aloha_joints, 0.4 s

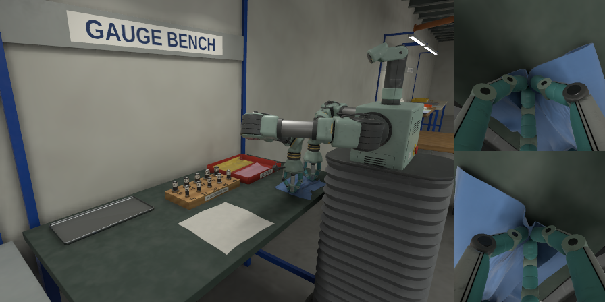R joints 92 28 -111 130 -128 87 79, 347 -96 876, 0 0 -100, -100 2 0, 4, tips 0 -10 147, 8 5 147, -8 7 147. L joints 93 28 -112 130 -127 86 78, 350 100 876, 0 -1 -100, 100 -1 0, 5, tips 0 10 147, 9 -6 147, -8 -6 146. Torso joints 373. Base. Camera -192 1156 1372, 64 -72 -26, -75 -67 0
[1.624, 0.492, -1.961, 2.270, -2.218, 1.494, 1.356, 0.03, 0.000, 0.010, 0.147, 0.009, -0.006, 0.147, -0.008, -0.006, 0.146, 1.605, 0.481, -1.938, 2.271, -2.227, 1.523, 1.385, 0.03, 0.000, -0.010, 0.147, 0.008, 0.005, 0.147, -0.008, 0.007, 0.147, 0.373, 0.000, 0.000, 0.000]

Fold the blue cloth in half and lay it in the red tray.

[1.643, 0.497, -1.945, 2.277, -2.182, 1.505, 1.341, 0.00, 0.000, 0.002, 0.143, 0.009, -0.005, 0.147, -0.008, -0.005, 0.147, 1.624, 0.485, -1.921, 2.278, -2.193, 1.535, 1.374, 0.00, 0.000, -0.002, 0.144, 0.009, 0.005, 0.146, -0.009, 0.005, 0.147, 0.373, 0.000, 0.000, 0.000]
